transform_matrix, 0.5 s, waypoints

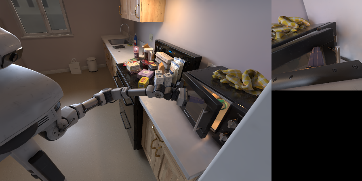R 666 -602 174, 12 -99 -7, -99 -12 -2, 0. Camera 71 -498 577, 75 35 -56, 43 -90 1
matrix: -0.008 -0.993 0.121 0.666 -0.072 -0.120 -0.990 -0.602 0.997 -0.016 -0.070 0.174; gripper: 0.000

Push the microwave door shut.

matrix: 0.000 -0.998 0.063 0.699 -0.005 -0.063 -0.998 -0.639 1.000 0.000 -0.005 0.176
